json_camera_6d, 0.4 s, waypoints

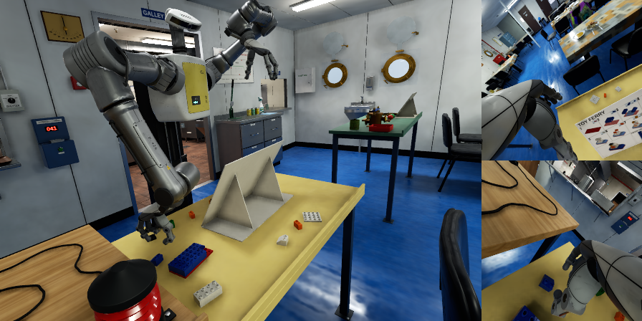R -252 245 717, 5 96 28, -94 -4 33, 27, tips 15 21 123, 16 81 124, 7 47 80, -11 44 71. L 75 -347 983, 0 94 34, -86 -17 48, 104, tips 9 10 133, 25 -112 135, 6 -113 135, -11 -113 131. Base. Camera 477, -8 -96 -27
{"right": {"position": [-0.252, 0.245, 0.717], "rotation": [-0.325, 0.277, -0.904, -0.944, -0.043, 0.327], "gripper": 0.027, "thumb": [0.015, 0.021, 0.123], "index": [0.016, 0.081, 0.124], "middle": [0.007, 0.047, 0.080], "ring": [-0.011, 0.044, 0.071]}, "left": {"position": [0.075, -0.347, 0.983], "rotation": [-0.508, 0.294, -0.810, -0.861, -0.170, 0.479], "gripper": 0.104, "thumb": [0.009, 0.010, 0.133], "index": [0.025, -0.112, 0.135], "middle": [0.006, -0.113, 0.135], "ring": [-0.011, -0.113, 0.131]}, "base": [0.000, 0.000, 0.000]}

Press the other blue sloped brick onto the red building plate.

{"right": {"position": [-0.257, 0.255, 0.718], "rotation": [-0.317, 0.278, -0.907, -0.947, -0.042, 0.319], "gripper": 0.013, "thumb": [0.015, 0.028, 0.122], "index": [0.018, 0.064, 0.124], "middle": [0.007, 0.047, 0.079], "ring": [-0.011, 0.044, 0.071]}, "left": {"position": [0.075, -0.347, 0.983], "rotation": [-0.508, 0.294, -0.810, -0.861, -0.171, 0.478], "gripper": 0.104, "thumb": [0.009, 0.010, 0.133], "index": [0.025, -0.112, 0.135], "middle": [0.006, -0.113, 0.135], "ring": [-0.011, -0.113, 0.131]}, "base": [0.000, 0.000, 0.000]}
